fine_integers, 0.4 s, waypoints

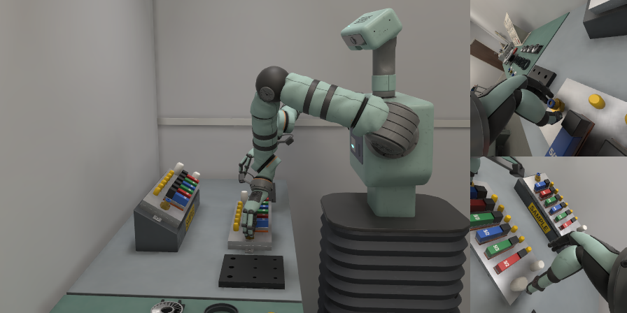R 376 -202 138, 0 0 -100, 97 26 0, 79, tips 12 -6 104, 17 85 105, 3 85 106. L 385 90 49, 1 0 -100, -29 -96 0, 29, tips 13 -19 104, 18 -62 105, 3 -60 105. Base. Camera 344 1320 549, 7 -97 -22, -100 -7 0
37647,-20197,13821,-19124,-24911,14,7924,1236,-636,10446,1734,8549,10544,329,8547,10557,38480,8979,4908,-31068,4546,-125,2947,1282,-1872,10413,1802,-6196,10524,252,-5962,10532,0,0,0

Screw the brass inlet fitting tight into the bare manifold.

37714,-20191,13800,-19124,-24913,34,7900,1238,-664,10478,1726,8548,10563,335,8568,10555,38570,8788,4848,-30194,-8722,-6,3140,1288,-1760,10416,1802,-6105,10524,352,-6126,10532,-17,-5,4
